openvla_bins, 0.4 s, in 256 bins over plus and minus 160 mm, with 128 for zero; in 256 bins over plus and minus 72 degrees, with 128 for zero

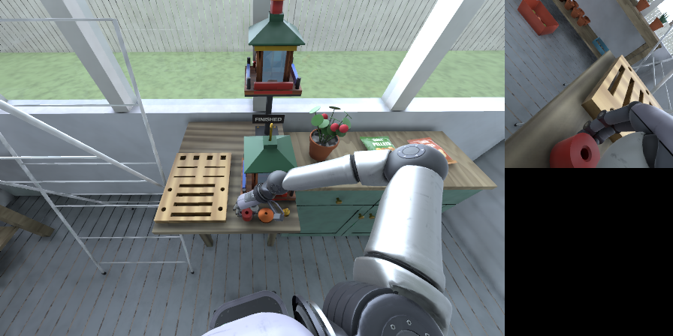R -20 162 660, 0 63 78, -100 0 0, 33, tips 13 15 105, 20 60 106, 5 60 106, -8 34 55. Base. Head -15 51. Camera 1438, 0 -63 -78

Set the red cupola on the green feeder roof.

128 127 127 128 128 128 48 128 136 126 127 123 127 128 127 127 128 128 127 128 128 128 128 128
